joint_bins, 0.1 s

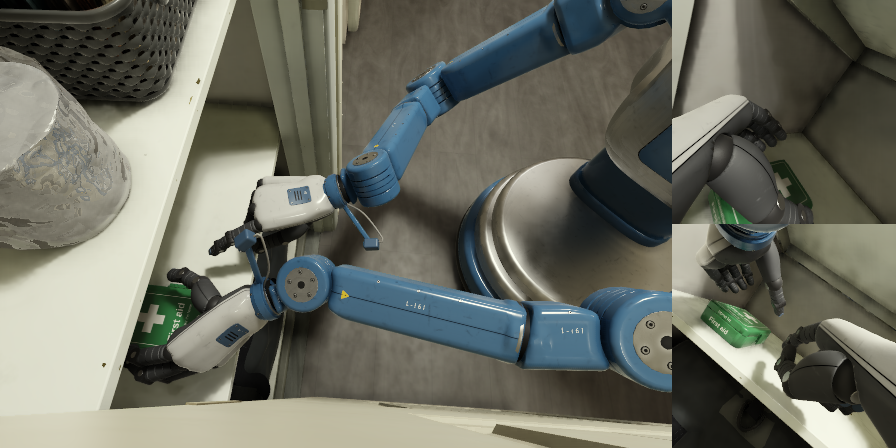R joints 11 35 -11 117 -14 -70 52, 771 -451 24, 49 -25 -84, 74 -39 55, 0, tips 46 111 134, 41 156 172, 8 57 91, -14 54 84, -31 53 77. L joints 73 -20 -82 35 4 -35 144, 981 -417 121, 44 -79 -43, -89 -46 -6, 109, tips 21 -1 176, 30 -131 178, 6 -132 178, -18 -132 173, -39 -131 153. Torso joints 22. Camera 822 -124 745, -25 -33 -91, -77 63 -1

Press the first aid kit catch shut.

125 125 128 134 123 121 129 0 128 128 128 128 128 128 128 128 128 128 128 128 128 128 128 129 128 127 128 118 131 136 204 128 128 128 128 128 128 128 128 128 128 128 128 128 128 128 128
